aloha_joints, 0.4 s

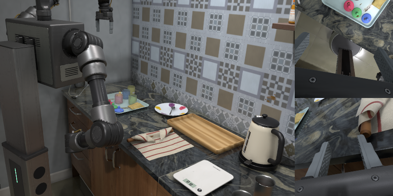R joints -22 39 -79 109 83 3 -142, 236 -280 49, 97 -2 -26, -9 -95 -29, 45. L joints 133 4 -135 63 -78 56 137, 606 182 520, 0 0 -100, 0 -100 0, 110. Torso joints 907. Camera -699 -1143 724, 76 56 -34, 60 -80 4
[2.322, 0.073, -2.355, 1.103, -1.353, 0.969, 2.398, 1.00, -0.376, 0.687, -1.386, 1.904, 1.456, 0.044, -2.477, 0.41, 0.907]

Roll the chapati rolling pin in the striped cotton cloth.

[2.321, 0.071, -2.355, 1.101, -1.353, 0.970, 2.398, 1.00, -0.495, 0.353, -0.997, 1.619, 1.461, 0.243, -2.652, 0.47, 0.907]
